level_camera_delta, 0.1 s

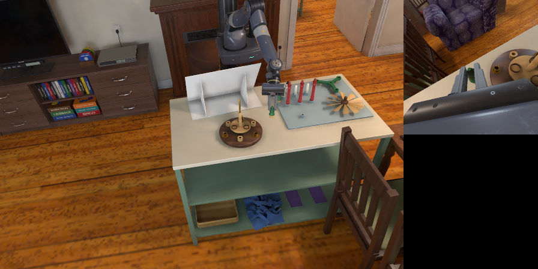R 247 942 1208, -17 54 -82, -98 0 20, 17. Base. Camera 1112, -7 67 74, 99 11 0

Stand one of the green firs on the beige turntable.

R466502495500519500483 B500500500
